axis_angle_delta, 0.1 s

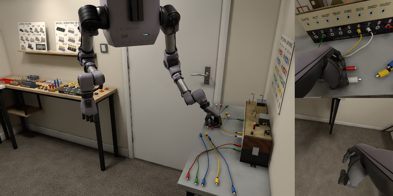R 89 -280 136, -49 -4 -87, 87 1 -49, 10, tips 15 29 108, 22 64 109, 5 44 74, -11 40 66, -27 38 60. L 265 414 -2, 29 -29 -91, -52 -85 11, 5, tips 15 -32 107, 22 -59 109, 5 -43 74, -11 -40 66, -27 -38 59. Base. Camera 1173 -399 646, -86 36 -35, 39 92 -3

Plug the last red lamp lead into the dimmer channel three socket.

right position: 0.0 -0.2 0.1; rotation: -1.00 0.00 0.01 0.1; gripper: 1.0; thumb: 0.0 0.0 0.0; index: 0.0 0.0 0.0; middle: 0.0 0.0 0.0; ring: 0.0 0.0 0.0; little: 0.0 0.0 0.0
left position: 0.1 -0.3 -0.7; rotation: 0.66 -0.20 0.72 0.8; gripper: 0.0; thumb: 0.0 -0.3 0.1; index: -0.1 0.5 0.0; middle: 0.0 0.0 0.0; ring: 0.0 0.0 0.0; little: 0.1 0.1 0.0
base: 0.0 0.0 0.0
